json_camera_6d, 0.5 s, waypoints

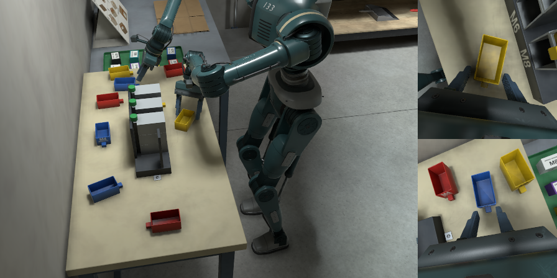R -284 -264 1693, -50 67 55, -7 -66 75, 38. L -80 -94 1563, -14 94 30, -94 -22 26, 70. Base. Camera 1875, 0 -74 -67
{"right": {"position": [-0.284, -0.264, 1.693], "rotation": [-0.863, -0.337, -0.376, -0.066, -0.663, 0.746], "gripper": 0.038}, "left": {"position": [-0.080, -0.094, 1.563], "rotation": [-0.306, 0.249, -0.919, -0.942, -0.217, 0.255], "gripper": 0.070}, "base": [0.000, 0.000, 0.000]}

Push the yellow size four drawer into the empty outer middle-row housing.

{"right": {"position": [-0.284, -0.264, 1.693], "rotation": [-0.861, -0.337, -0.381, -0.070, -0.664, 0.744], "gripper": 0.038}, "left": {"position": [-0.080, -0.091, 1.566], "rotation": [-0.306, 0.250, -0.919, -0.942, -0.218, 0.255], "gripper": 0.040}, "base": [0.000, 0.000, 0.000]}
